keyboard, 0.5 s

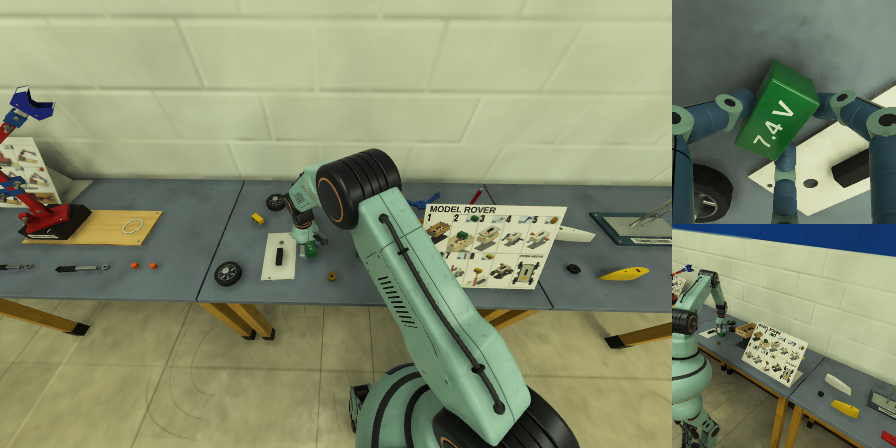R -108 729 468, 0 100 0, -93 0 -38, 43, tips 0 -32 147, 24 15 146, -24 15 146. Base. Camera 767, 0 78 62, 100 0 0

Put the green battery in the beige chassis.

> r38 x15 index 1 -1 0 middle -2 -1 0
